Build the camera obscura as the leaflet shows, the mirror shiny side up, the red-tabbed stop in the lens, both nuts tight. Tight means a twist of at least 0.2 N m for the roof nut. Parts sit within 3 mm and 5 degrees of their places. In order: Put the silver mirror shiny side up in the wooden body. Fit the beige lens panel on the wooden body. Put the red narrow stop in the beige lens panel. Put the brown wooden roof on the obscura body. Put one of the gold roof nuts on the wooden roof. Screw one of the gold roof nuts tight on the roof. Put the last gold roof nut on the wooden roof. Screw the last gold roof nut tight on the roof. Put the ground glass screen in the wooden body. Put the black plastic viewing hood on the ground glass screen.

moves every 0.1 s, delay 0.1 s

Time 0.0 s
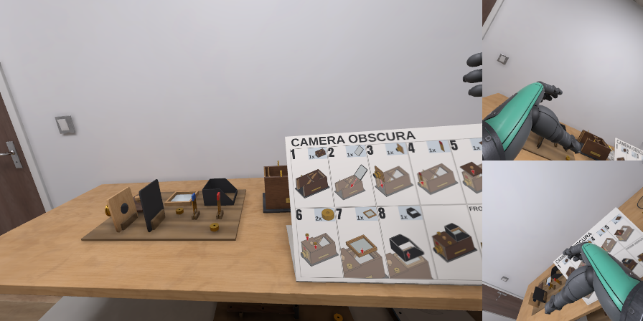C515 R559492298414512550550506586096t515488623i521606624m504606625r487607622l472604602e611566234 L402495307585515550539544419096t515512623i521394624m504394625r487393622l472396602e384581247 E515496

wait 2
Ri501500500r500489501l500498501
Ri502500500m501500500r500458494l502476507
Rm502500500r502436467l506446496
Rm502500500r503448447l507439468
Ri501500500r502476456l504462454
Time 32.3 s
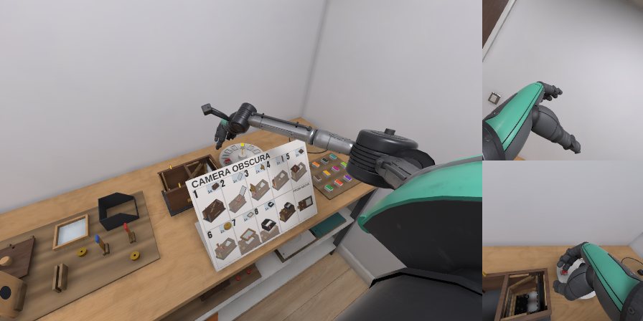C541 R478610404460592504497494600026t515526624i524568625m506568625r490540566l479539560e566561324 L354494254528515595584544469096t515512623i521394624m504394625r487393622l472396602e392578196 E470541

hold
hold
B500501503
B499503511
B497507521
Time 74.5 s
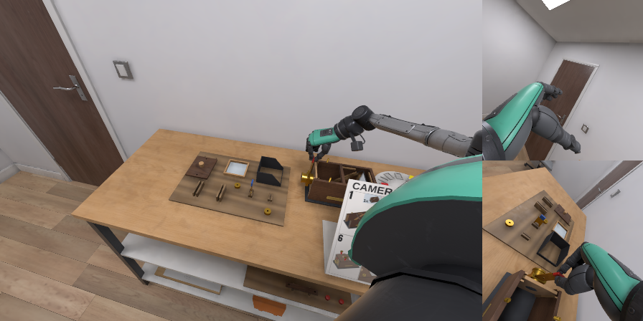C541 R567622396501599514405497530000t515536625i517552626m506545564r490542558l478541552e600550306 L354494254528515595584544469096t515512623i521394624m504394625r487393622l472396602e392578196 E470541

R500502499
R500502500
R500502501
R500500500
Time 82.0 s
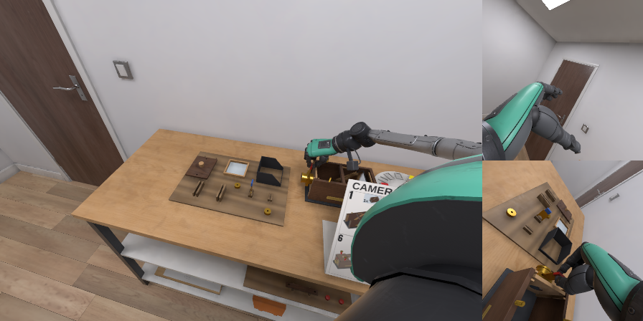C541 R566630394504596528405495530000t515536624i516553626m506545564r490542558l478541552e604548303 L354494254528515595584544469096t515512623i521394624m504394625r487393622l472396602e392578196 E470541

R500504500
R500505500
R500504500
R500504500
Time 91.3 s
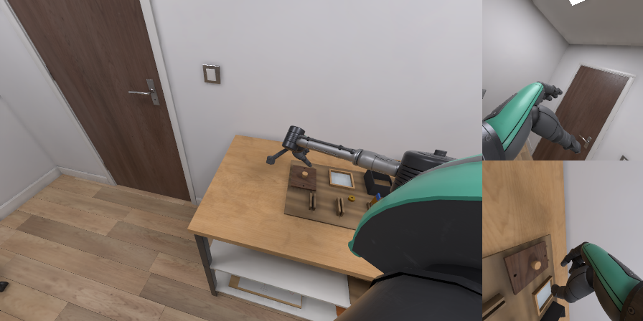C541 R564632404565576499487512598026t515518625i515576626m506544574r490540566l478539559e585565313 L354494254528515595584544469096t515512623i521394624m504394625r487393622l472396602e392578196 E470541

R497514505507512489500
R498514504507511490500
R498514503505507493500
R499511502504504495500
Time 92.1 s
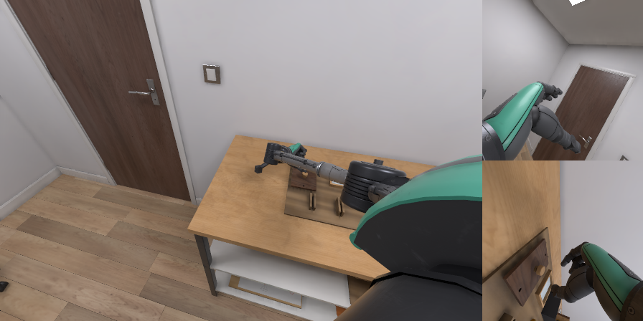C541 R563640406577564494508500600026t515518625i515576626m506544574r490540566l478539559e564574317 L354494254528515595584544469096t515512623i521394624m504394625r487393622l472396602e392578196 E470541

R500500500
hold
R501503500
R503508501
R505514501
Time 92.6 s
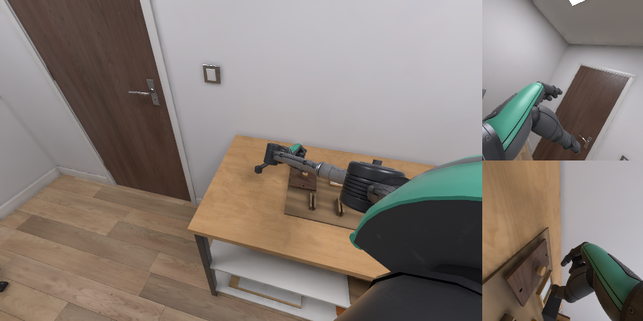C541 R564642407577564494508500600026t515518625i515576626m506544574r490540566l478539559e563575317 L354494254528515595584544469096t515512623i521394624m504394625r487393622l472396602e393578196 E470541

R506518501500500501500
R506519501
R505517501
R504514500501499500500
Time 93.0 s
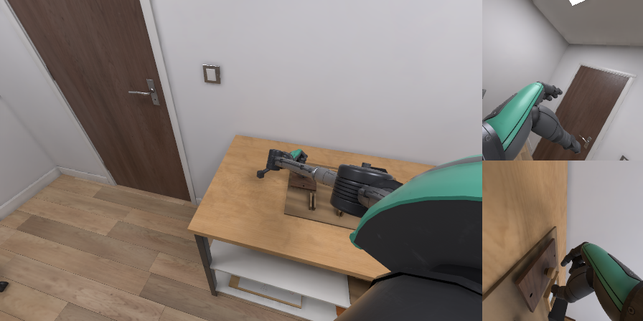C541 R566649407576564493508500600026t515518625i515576626m506544574r490540566l478539559e559577317 L354494254528515595584544469096t515512623i521394624m504394625r487393622l472396602e392578196 E470541

R504512499
R503509499
hold
hold
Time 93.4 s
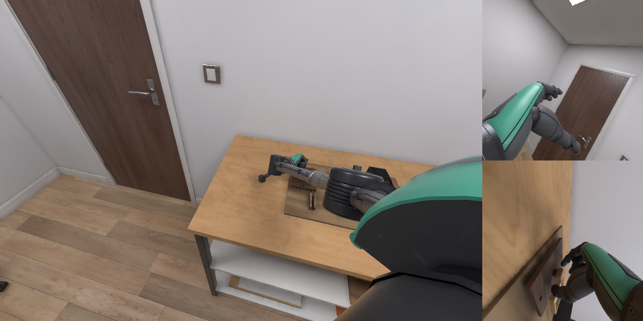C541 R567654407576564495508499600026t515518625i515576626m506544574r490540566l478539559e556578317 L354494254528515595584544469096t515512623i521394624m504394625r487393622l472396602e392578196 E470541

R500500500
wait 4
R500500500
hold
R499500500
hold
hold
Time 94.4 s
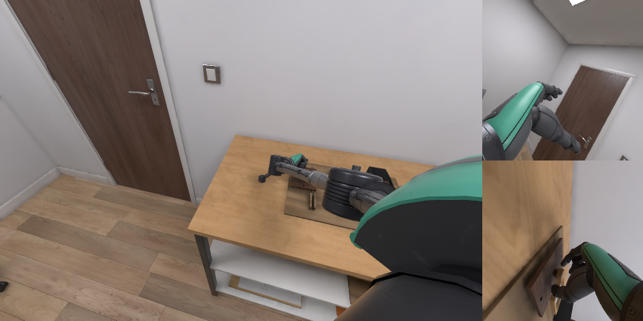C541 R567654407576564495508499600026t515518625i515576626m506544574r490540566l478539559e555578317 L354494254528515595584544469096t515512623i521394624m504394625r487393622l472396602e392578196 E470541

Rt500503500i500496500
Rt500505500i500494500
Rt500505500i500494500
Rt500505500i500494500
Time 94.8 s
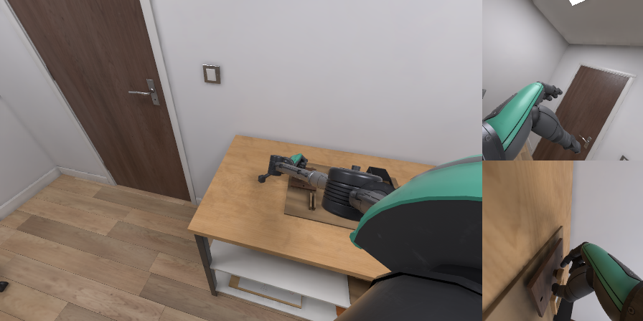C541 R567654407576564495508499600021t515521625i515571626m506544574r490540566l478539559e555578317 L354494254528515595584544469096t515512623i521394624m504394625r487393622l472396602e392578196 E470541

Rt500505500i500494500
Rt500505500i500494500
Rt500505500i500494500
Rt500505500i501493500
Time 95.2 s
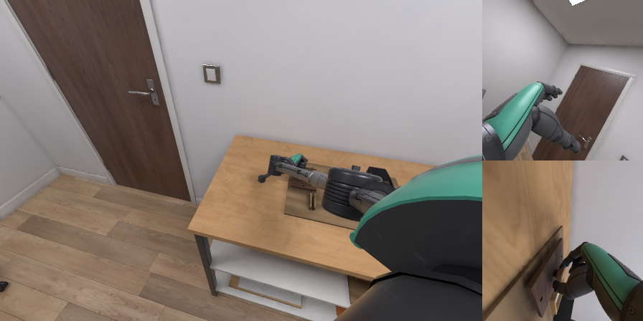C541 R567654407576564495508499600012t515527625i515565626m506544574r490540566l478539559e555578317 L354494254528515595584544469096t515512623i521394624m504394625r487393622l472396602e393578196 E470541

Rt500505500i500498500
Rt500504498i501494498
Rt500508498i501491497m500500497r500500497l501500498
hold
Rt500509498i501491498m500500497r500500497l501500497
Rm500500497r500500497
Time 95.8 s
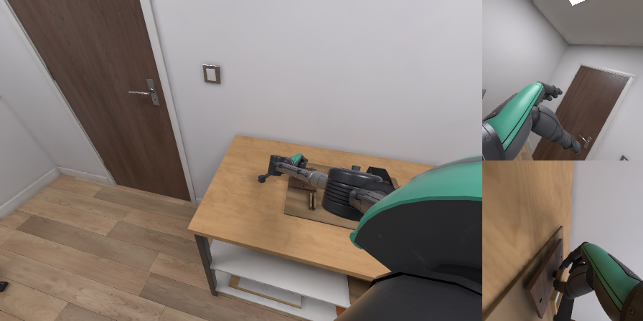C541 R567654407576564495508499600009t515528625i515562626m507544572r490540564l479539558e555578317 L354494254528515595584544469096t515512623i521394624m504394625r487393622l472396602e392578196 E470541

Rt501509498m500500497r500500497l500500498
Rm500500497r500500497l500500498
hold
R500499500m500500497r500501498l500501498
R500492500
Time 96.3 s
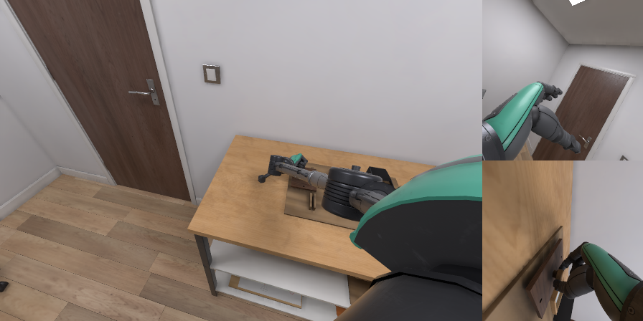C541 R567654407576564495508499600009t515528625i515562626m507544568r490540560l479539555e555578317 L354494254528515595584544469096t515512623i521394624m504394625r487393622l472396602e393578196 E470541

R500485501
R501477501m500500498r499501499l500501499
R502471501
R506464502500499501500
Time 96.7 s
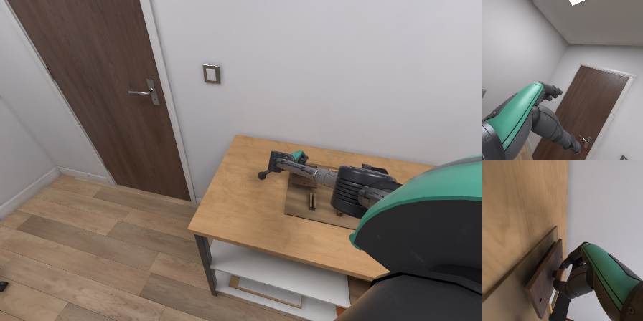C541 R567648407576564495507499600009t515528625i515562626m507544565r490541559l479540553e561577316 L354494254528515595584544469096t515512623i521394624m504394625r487393622l472396602e393578196 E470541

R511458503500498501500e534481501
R519456505500497500500
R525459508499495500500
R528466509499494500500
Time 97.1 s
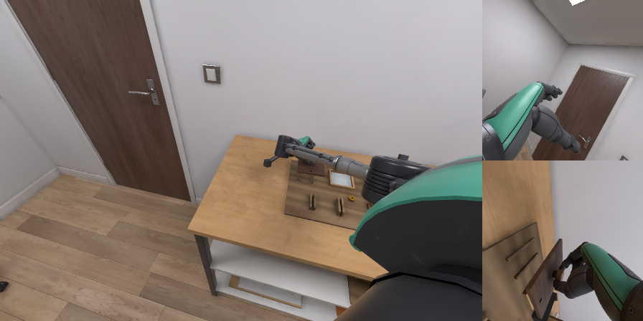C541 R572631409576565498504499600009t515528625i515562626m507544564r490542558l478541553e575569316 L354494254528515595584544469096t515512623i521394624m504394625r487393622l472396602e393578196 E470541

R528474508500494500500
R523483506500495500500
R516489505500497500500
R507495503
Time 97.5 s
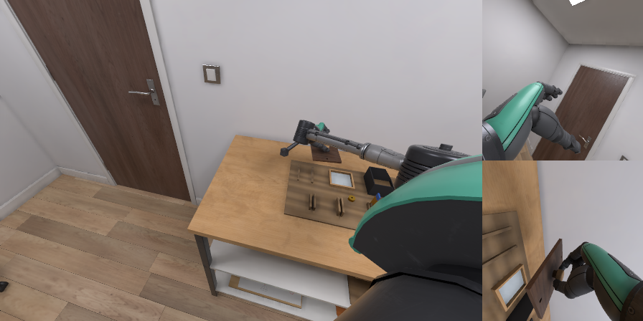C541 R583620412576565504495499600009t515528625i515562626m507544564r490542558l478541553e586562314 L354494254528515595584544469096t515512623i521394624m504394625r487393622l472396602e392578196 E470541

R502498501
hold
hold
hold
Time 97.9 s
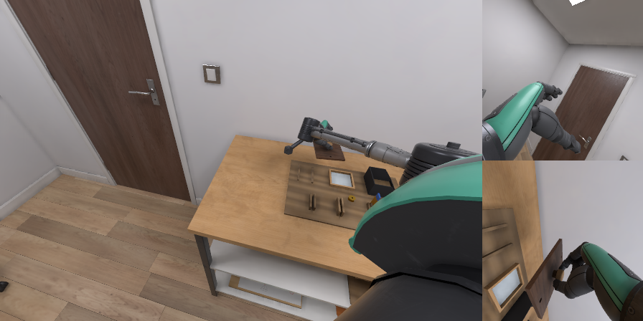C541 R585618413576565505495499600009t515528625i515562626m507544564r490542558l478541553e587561313 L354494254528515595584544469096t515512623i521394624m504394625r487393622l472396602e393578196 E470541

B497497496
B492490490
B487483483
B482478477
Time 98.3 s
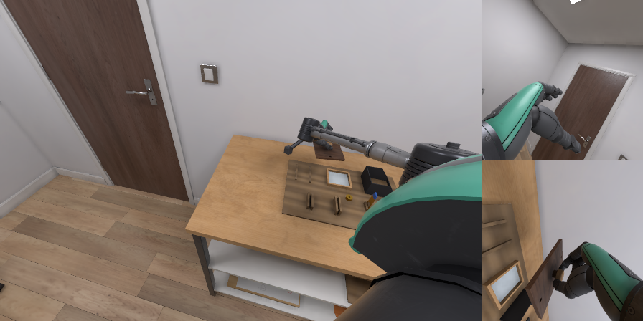C541 R585618413577564505495499600009t515528625i515562626m507544564r490542558l478541553e591561313 L354495254528515595584543469096t515512623i521394624m504394625r487393622l472396602e396578197 E470541

B477473472
B473469468
B472467465
B471466463
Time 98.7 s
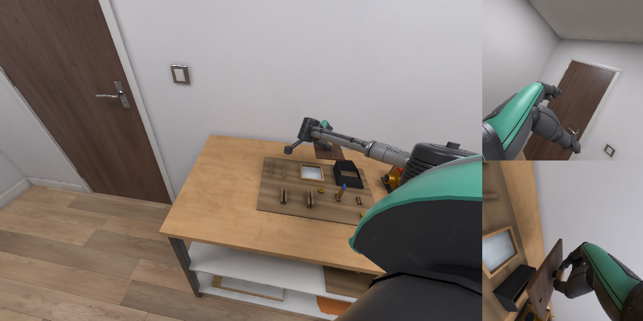C541 R585619413576565504495499600009t515528625i515562626m507544564r490542558l478541553e587561313 L354494254528515595584544468096t515512623i521394624m504394625r487393622l472396602e393578196 E470541

B471467464
B472468466
B475471469
B479475474
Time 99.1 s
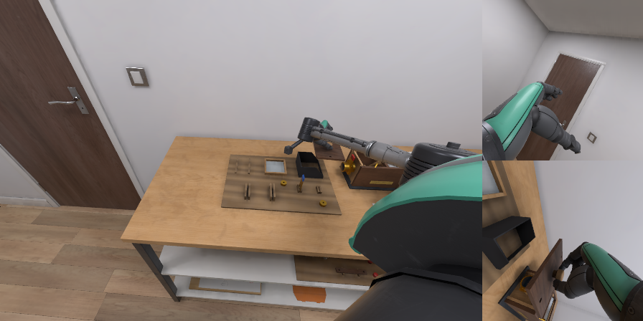C541 R585619413576565505495499600009t515528625i515562626m507544564r490542558l478541553e587561313 L354494254528515595584544469096t515512623i521394624m504394625r487393622l472396602e392578196 E470541

B484481480
B490487486
B495494493
hold
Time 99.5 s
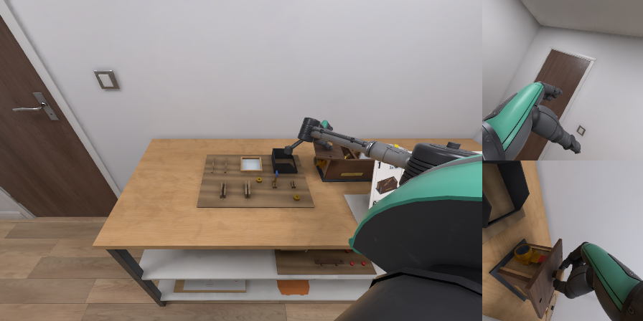C541 R585619413576565505495499600009t515528625i515562626m507544564r490542558l478541553e586561314 L354494254528515595584544469096t515512623i521394624m504394625r487393622l472396602e391578196 E470541

hold
hold
hold
hold
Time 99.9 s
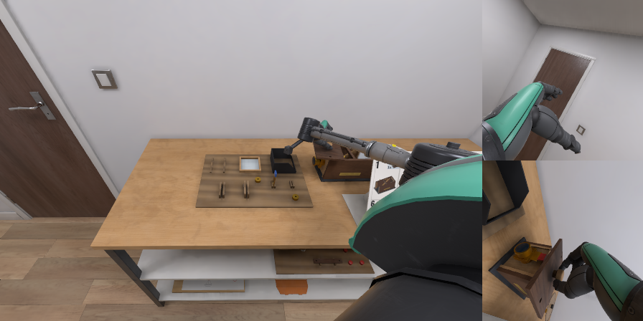C541 R585618413576565505495499600009t515528625i515562626m507544564r490542558l478541553e588561314 L354495254528515595584544469096t515512623i521394624m504394625r487393622l472396602e393578196 E470541

hold
hold
hold
R505497502500499500500
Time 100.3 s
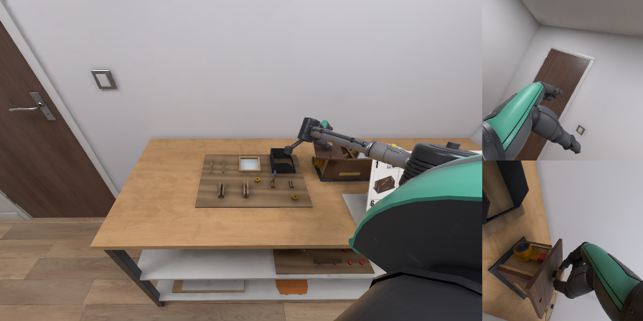C541 R585619413576565505495499600009t515528625i515562626m507544564r490542558l478541553e587561314 L354494254528515595584544469096t515512623i521394624m504394625r487393622l472396602e392578196 E470541

R512494505500497500500
R521492509500495500500
R527492512500493500500
R530495513500492500500
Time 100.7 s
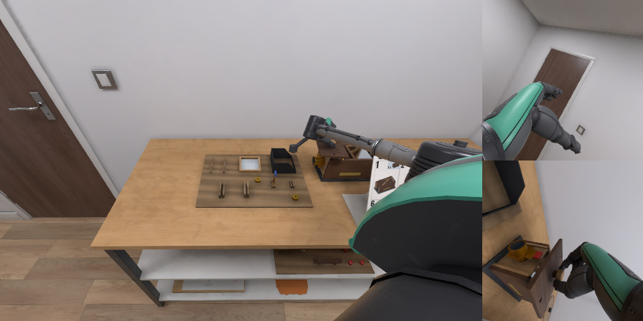C541 R590617415576565508490500600009t515528625i515562626m507544564r490542558l478541553e589559313 L354494254528515595584544469096t515512623i521394624m504394625r487393622l472396602e393578196 E470541

R528499512500493499500
R519505508500495499500
R509508504
R503506501500499500500
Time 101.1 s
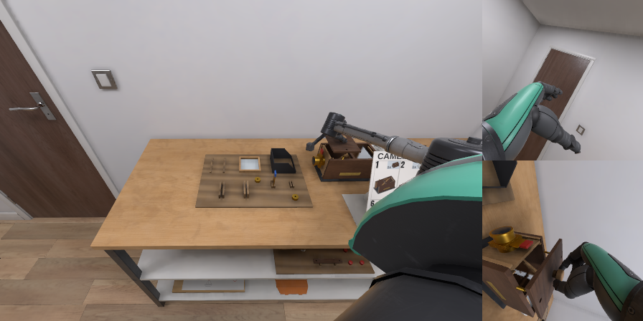C541 R601616420576564515481500598009t515528625i515562626m507544564r490542558l478541553e591558312 L354494254528515595584544469096t515512623i521394624m504394625r487393622l472396602e392578196 E470541

hold
hold
hold
hold
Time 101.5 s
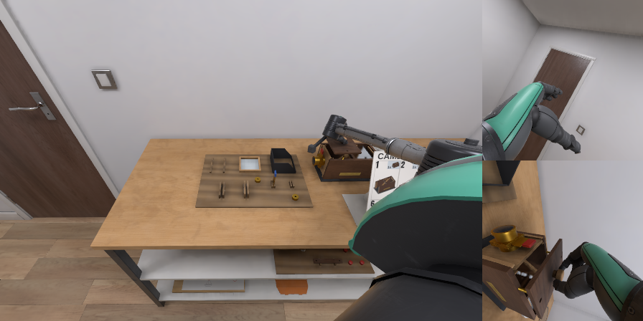C541 R602618421575564515480500598009t515528625i515562626m507544564r490542558l478541553e591558312 L354494254528515595584544469096t515512623i521394624m504394625r487393622l472396602e392578196 E470541

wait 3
R500503501500499500500
R499506502501499501500
R498507502501499501500
R498506502
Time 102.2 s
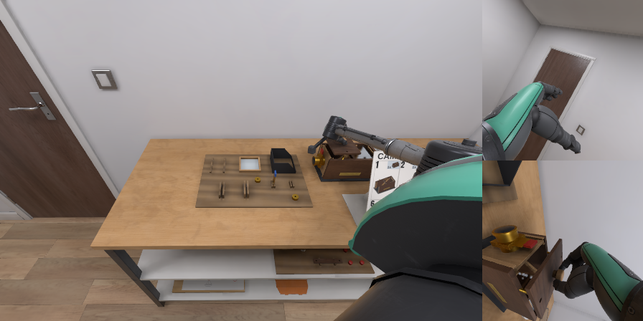C541 R601620421575564517479499598009t515528625i515562626m507544564r490542558l478541553e590559312 L354494254528515595584544469096t515512623i521394624m504394625r487393622l472396602e392578196 E470541

R499503501500499500500
hold
hold
hold
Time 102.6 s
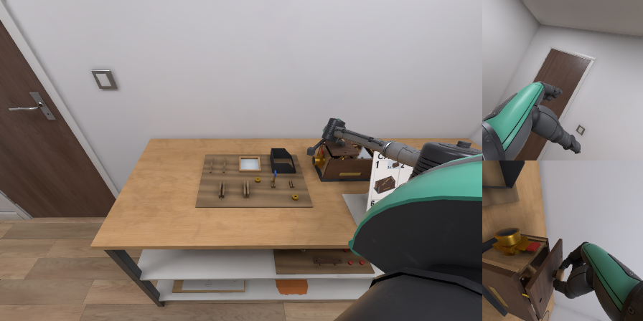C541 R601621422575564517478499598009t515528625i515562626m507544564r490542558l478541553e590560312 L354494254528515595584544469096t515512623i521394624m504394625r487393622l472396602e393578196 E470541

R500501500
R500503500
R500504499
R500504499
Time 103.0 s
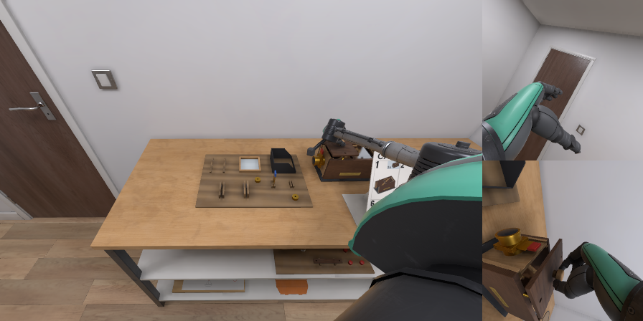C541 R601622422574564518478499598009t515528625i515562626m507544564r490542558l478541553e589560312 L354494254528515595584544469096t515512623i521394624m504394625r487393622l472396602e392578196 E470541

R500504500
R500505500
R500504500
R500504500
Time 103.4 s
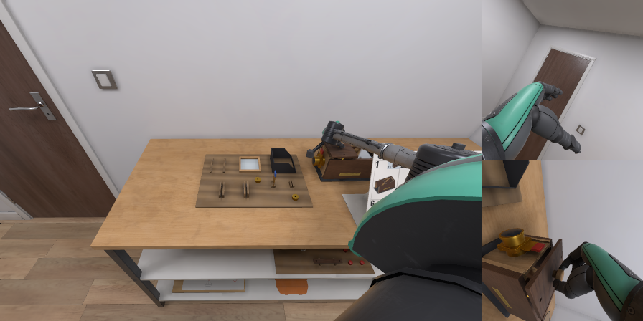C541 R601624422574564517478499598009t515528625i515562626m507544564r490542558l478541553e589561313 L354494254528515595584544469096t515512623i521394624m504394625r487393622l472396602e392578196 E470541

R500504500
R500505499
R500505499
R500504500
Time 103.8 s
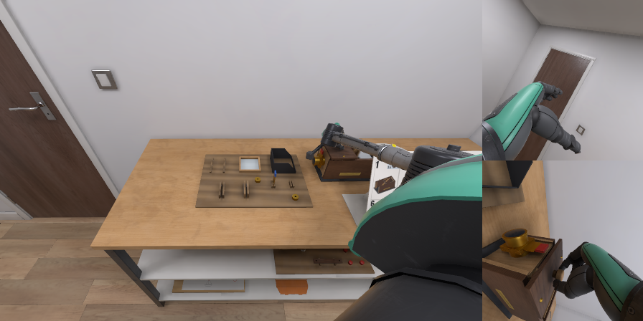C541 R601626422574564517478499598009t515528625i515562626m507544564r490542558l478541553e588562313 L354494254528515595584544469096t515512623i521394624m504394625r487393622l472396602e392578196 E470541

R500504500
R500504500
R500503500
R500501500500500501500
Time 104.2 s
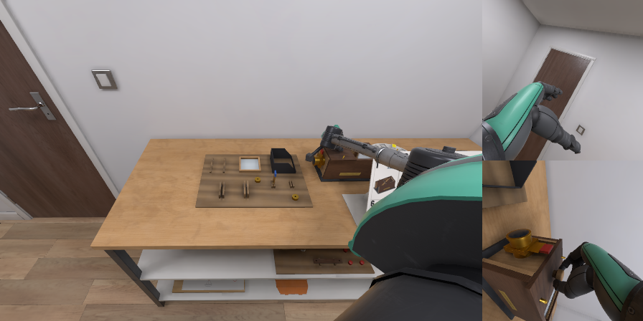C541 R601628422575564518478499598009t515528625i515562626m507544564r490542558l478541553e587563313 L354494254528515595584544469096t515512623i521394624m504394625r487393622l472396602e392578196 E470541

R500499500500500500500
hold
R500500500500500500500
hold
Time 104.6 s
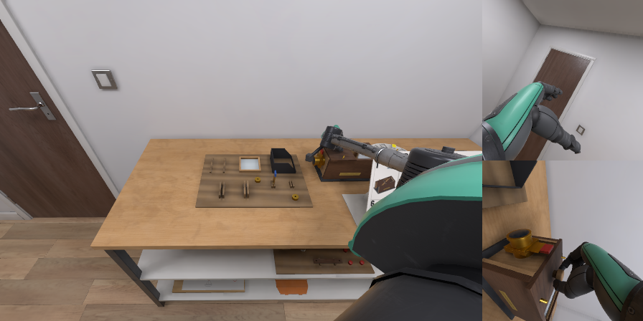C541 R601628422575564518478499598009t515528625i515562626m507544564r490542558l478541553e586563313 L354494254528515595584544469096t515512623i521394624m504394625r487393622l472396602e392578196 E470541

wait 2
Rt500505499i501495499
Rt500501500i500499500
Rt500499500i500501500
Rt500498500i500501500
Rt500498500i500502500
Rt500497500i499503500
Rt500494499i499508499m500500502r500500502l500500502
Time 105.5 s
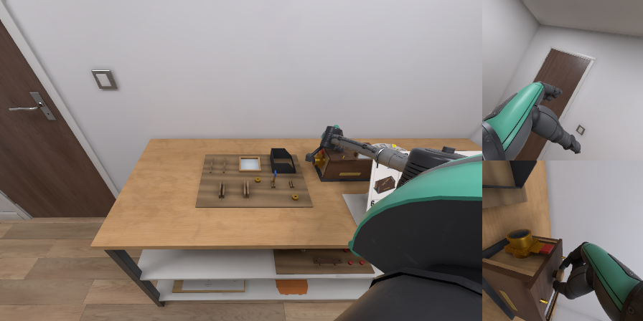C541 R601628422574564517478499598013t515526625i515564626m507544564r490542558l478541553e587563313 L354494254528515595584544469096t515512623i521394624m504394625r487393622l472396602e393578196 E470541

Rt500497499i500506499r500500504
Rm500499507l501498503
Rt500501500r500500504l501498503
Rm499500506r500500502l500500503
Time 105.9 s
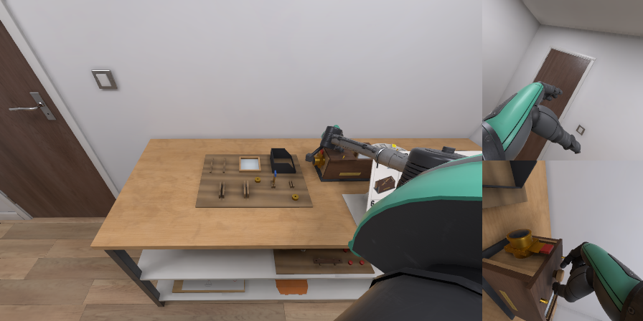C541 R601628422574564517478499598019t515523624i515571625m507543569r490541562l479540555e587563313 L354494254528515595584544469096t515512623i521394624m504394625r487393622l472396602e393578196 E470541

Rm499500502r500500502l500500503
Ri500499500m500500502r500500502
Ri500499500m500500502
hold
R499496500r500499501
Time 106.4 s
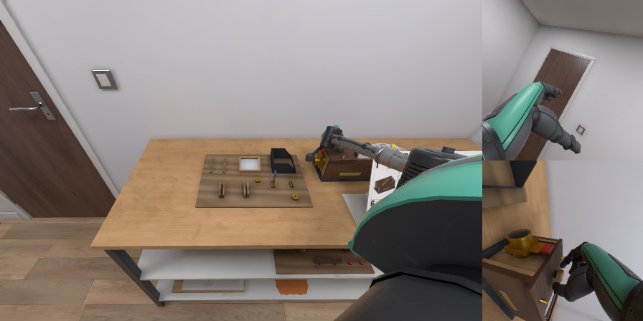C541 R601628422574564517478499598019t515523624i515571625m506543574r490541565l478539559e587563313 L354494254528515595584544469096t515512623i521394624m504394625r487393622l472396602e392578196 E470541

R497489499
R493482498500500501500
R487477497499500502500
R476479494498500504500
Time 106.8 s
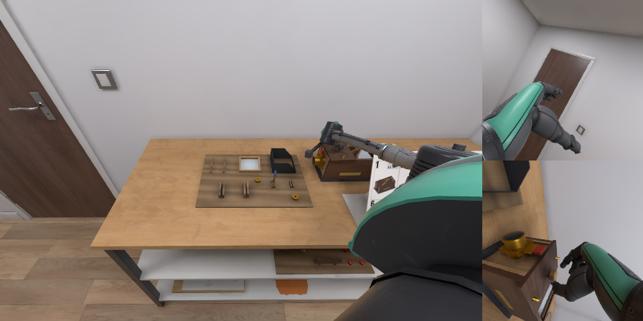C541 R599623421574565518478499598019t515523624i515571625m506543574r490540566l478539559e589561312 L354494254528515595584544469096t515512623i521394624m504394625r487393622l472396602e392578196 E470541

R463487491498500507500
R454494488498500509500
R451498487497500510500
R451500488497499511500
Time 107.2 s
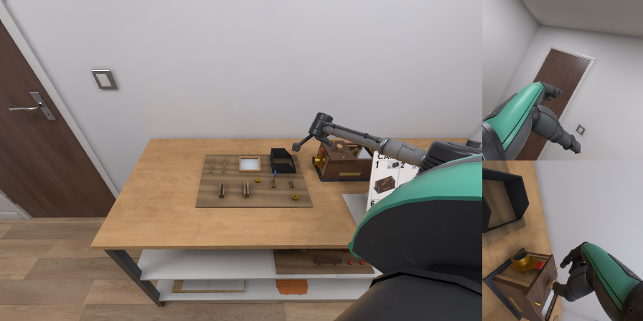C541 R582618417566573516477499597019t515523624i515571625m506543574r490540566l478539559e591559312 L354494254528515595584544469096t515512623i521394624m504394625r487393622l472396602e392578196 E470541

R451501488497499511500
R452502487497500510500
R451503488497500510500e489506505
R453504489497500510500e488506506
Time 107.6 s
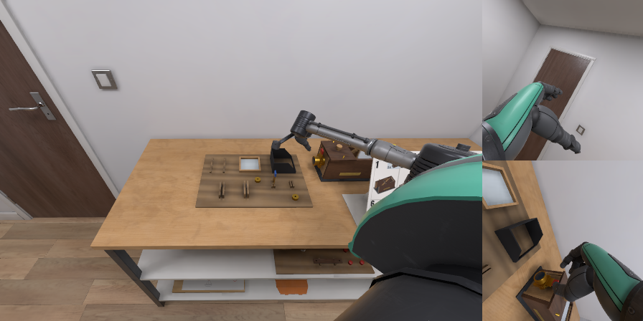C541 R560619411554583513477500597019t515523624i515571625m506543574r490540566l478539559e589561312 L354494254528515595584544469096t515512623i521394624m504394625r487393622l472396602e392578196 E470541

R457504489497500509500
R465504491497500508500
R475502494498500506500
R486502496
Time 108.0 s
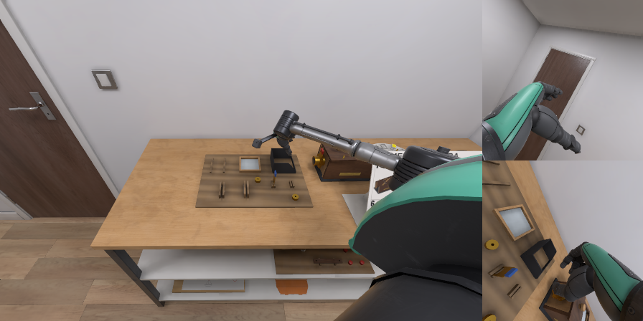C541 R542621407542590510476501597019t515523624i515571625m506543574r490540566l478539559e584564314 L354494254528515595584544469096t515512623i521394624m504394625r487393622l472396602e393578196 E470541

R495501498500500501500
hold
hold
Rt500499500i500501500
Rt500493502i501509502m499502508
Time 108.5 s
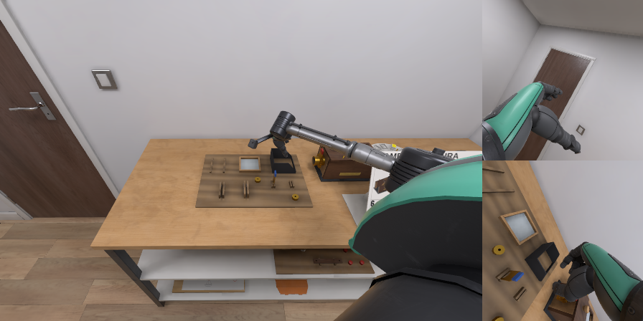C541 R540621406541591510476500597019t515523624i515571625m506543574r490540566l478539559e583565315 L354494254528515595584544469096t515512623i521394624m504394625r487393622l472396602e392578196 E470541

Rt500481502i503520502m499511532
Rt500471500i506529500m498540548
Rt500472497i505522498m500553541
Ri505516497m501549520
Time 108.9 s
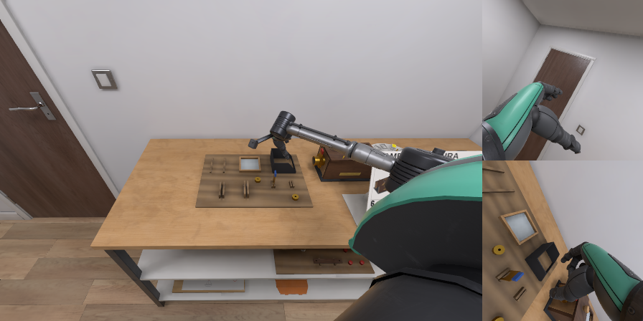C541 R540621406541591510476500597051t515506626i518590627m505554607r490540566l478539559e583565315 L354494254528515595584544469096t515512623i521394624m504394625r487393622l472396602e393578196 E470541

Ri503507498m502529503
Rm501513499
hold
B500498500
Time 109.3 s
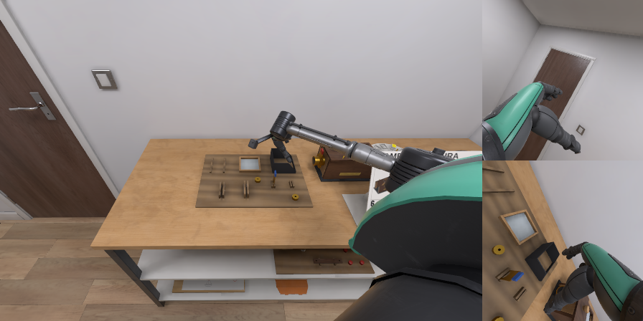C541 R540621406541591510476500597096t515488623i523604625m506604626r490540566l478539559e583565315 L354494254528515595584544469096t515512623i521394624m504394625r487393622l472396602e393578196 E470541

B498491501
B496481501
R503501501 B495472502
B494464502
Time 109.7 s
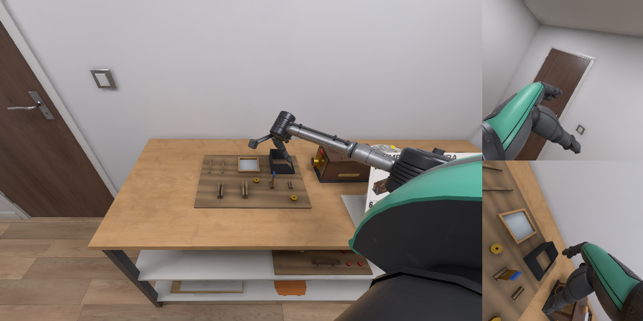C541 R540620406542590510476500597096t515488623i523604625m506606626r490540566l478539559e586565316 L354495254528515595584543469096t515512623i521394624m504394625r487393622l472396602e396578197 E470541

B492458503
B492455503
B492456503
B492458503
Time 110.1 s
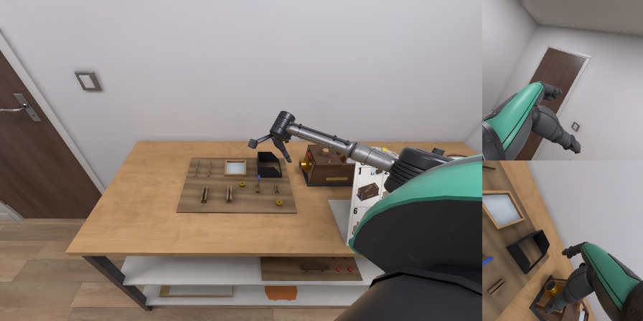C541 R540621406541591509476500597096t515488623i523604625m506606626r490540566l478539559e582565314 L354494254528515595584544469096t515512623i521394624m504394625r487393622l472396602e392578196 E470541

B493463502
B495470502
B496479501
B498489501
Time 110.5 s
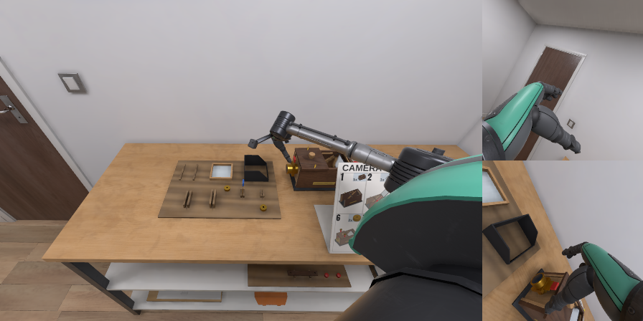C541 R539621406541591509476500597096t515488623i523604625m506606626r490540566l478539559e582565314 L354494254528515595584544469096t515512623i521394624m504394625r487393622l472396602e391578196 E470541

hold
hold
hold
hold
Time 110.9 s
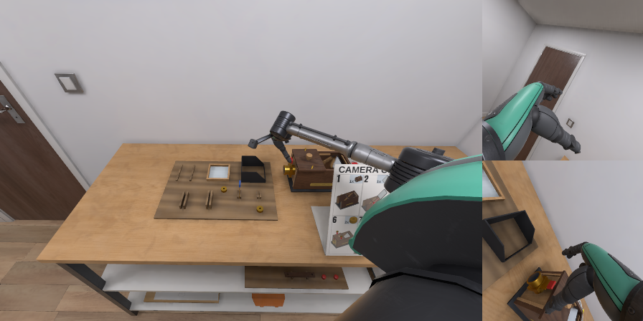C541 R540621406541591510476501597096t515488623i523604625m506606626r490540566l478539559e583565315 L354495254528515595584544469096t515512623i521394624m504394625r487393622l472396602e393578196 E470541

hold
hold
hold
hold
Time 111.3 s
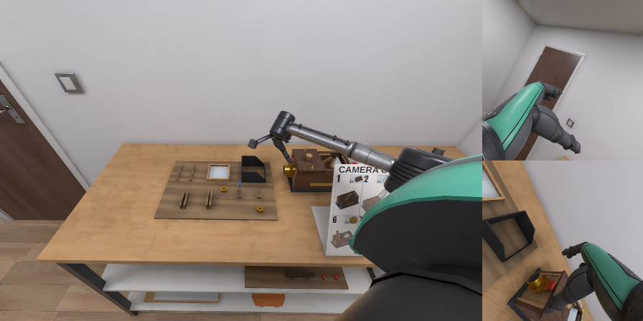C541 R540621406541591509476500597096t515488623i523604625m506606626r490540566l478539559e582565314 L354494254528515595584544469096t515512623i521394624m504394625r487393622l472396602e392578196 E470541

hold
R493500498500500501500t500501500i500499500m500499499
R485502496499500503500t500506502i500493501m500494500
R474503493498500506500t500512501i501489500m500488500
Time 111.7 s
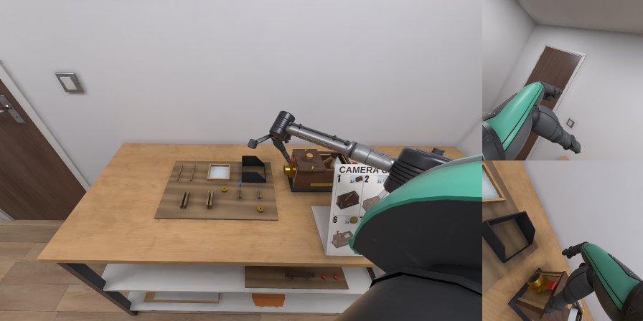C541 R539621406541591510476500597096t515488623i523603625m506606625r490540566l478539559e583565315 L354495254528515595584544469096t515512623i521394624m504394625r487393622l472396602e393578196 E470541

R465505491498500508500t500515501i501493499m500487500
R458507489498499509500m500488500
R455508488498499509500t500510500i500494499m500488500
R454509487498500510500t500512500i500489500m500488500
